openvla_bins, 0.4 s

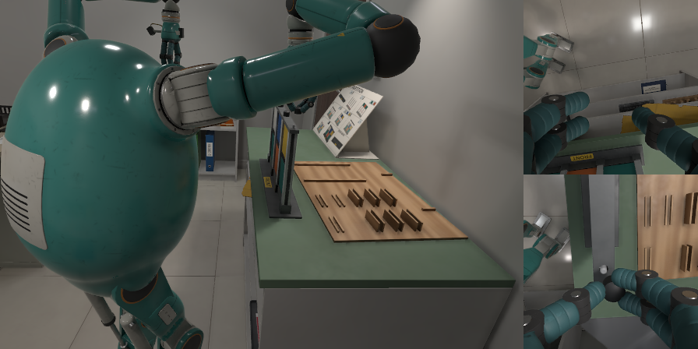R 92 -177 820, 0 91 42, 99 -5 10, 7, tips 0 -13 144, 12 9 145, -12 13 146. L -312 -372 1112, -7 91 40, 15 -39 91, 35, tips 0 27 145, 12 -26 147, -12 -26 147. Base. Camera 482, 6 -91 -40

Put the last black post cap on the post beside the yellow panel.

123 129 128 128 134 130 0 128 128 128 128 128 128 128 128 128 128 128 128 128 128 128 72 128 128 128 128 128 128 128 128 128 128 128 128
